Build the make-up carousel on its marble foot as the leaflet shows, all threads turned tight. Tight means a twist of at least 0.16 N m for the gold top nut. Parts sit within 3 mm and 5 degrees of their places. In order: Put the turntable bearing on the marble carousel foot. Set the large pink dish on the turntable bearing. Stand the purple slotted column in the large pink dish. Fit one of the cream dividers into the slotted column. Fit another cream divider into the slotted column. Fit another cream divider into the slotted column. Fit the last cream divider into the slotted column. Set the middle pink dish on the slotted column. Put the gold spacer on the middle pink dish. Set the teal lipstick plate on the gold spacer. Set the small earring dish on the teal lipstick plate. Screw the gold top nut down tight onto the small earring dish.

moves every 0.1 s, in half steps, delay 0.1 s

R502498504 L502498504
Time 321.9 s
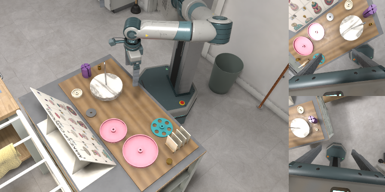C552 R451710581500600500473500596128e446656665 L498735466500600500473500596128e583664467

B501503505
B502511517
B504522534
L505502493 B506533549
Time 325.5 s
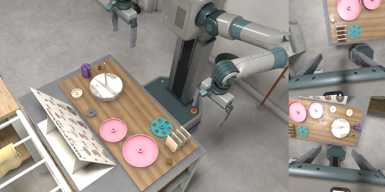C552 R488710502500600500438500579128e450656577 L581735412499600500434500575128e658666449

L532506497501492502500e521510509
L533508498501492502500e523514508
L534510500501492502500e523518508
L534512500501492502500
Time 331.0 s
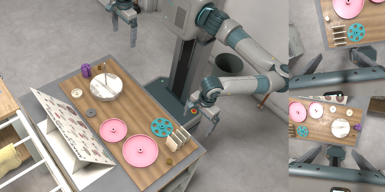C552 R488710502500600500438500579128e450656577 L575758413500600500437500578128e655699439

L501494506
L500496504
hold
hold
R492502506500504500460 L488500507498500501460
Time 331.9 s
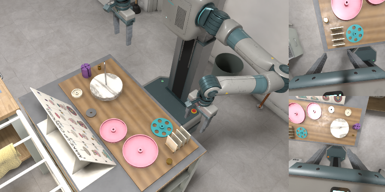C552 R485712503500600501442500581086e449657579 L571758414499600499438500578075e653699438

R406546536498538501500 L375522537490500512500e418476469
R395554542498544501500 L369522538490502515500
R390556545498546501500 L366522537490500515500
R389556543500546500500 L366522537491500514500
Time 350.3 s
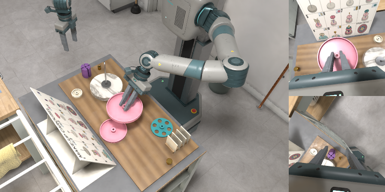C552 R415748528500600500536500593075e428680612 L489753433461586469438500578023e598683429

L449430600e417450526
L450430601e415450532
L451430599e417450535
L455434594e422452537
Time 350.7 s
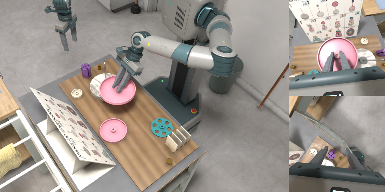C552 R415749528500600500536500593075e428680613 L480741450461587469438500578023e584674433

L460442582e429458538
L470454563
L480470543
L492484523
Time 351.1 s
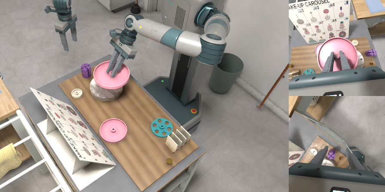C552 R414749528500600500536500593075e428680613 L473732464461587469438500578023e572665440

hold
L502494504
hold
hold
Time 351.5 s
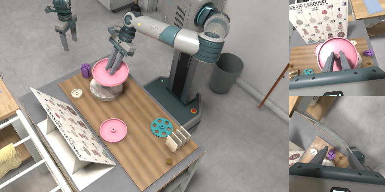C552 R415749528500600500536500593075e428680613 L472731465461587469438500578023e570664441

hold
hold
L503498501
L504498498
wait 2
L503498501
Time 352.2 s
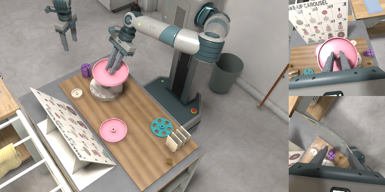C552 R415749528500600500536500593075e428680613 L472731465461587469438500578023e570664441

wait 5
L498498510
L494498519
L487498539
L479500554
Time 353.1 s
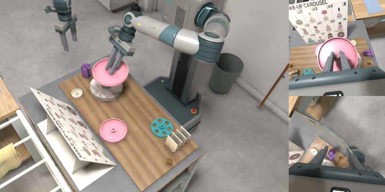C552 R415749528500600500536500593075e428680613 L472731466461587469438500578023e569664441

L472500571
L468502580e428486543
L468502580
L470502572
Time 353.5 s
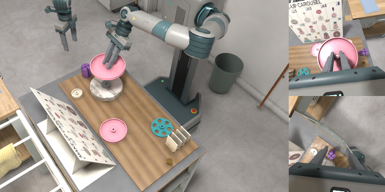C552 R415749528500600500536500593075e428680613 L467731477461587469438500578023e560662446

L479502554
L487504536
L497510520
L500516509
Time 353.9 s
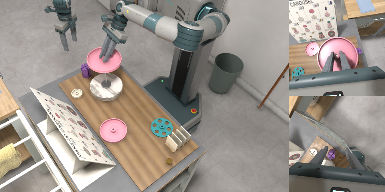C552 R414749528500600500536500593075e428680613 L462732487461586468438500578023e551661452

L504522503
L503526501
L503534501
L503546501
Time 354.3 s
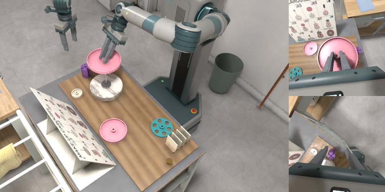C552 R415749528500600500536500593075e428680613 L462736488461586469438500578023e550663452

L503570501e481540494
L503592501e477550494
L502606499
L503612501
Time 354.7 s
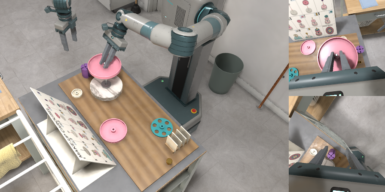C552 R415748528500600500536500593075e428680613 L462747488461586469438500578023e547669451

L503612501
L503608501e474574498
L503592501e479562500
L503572501e486552499
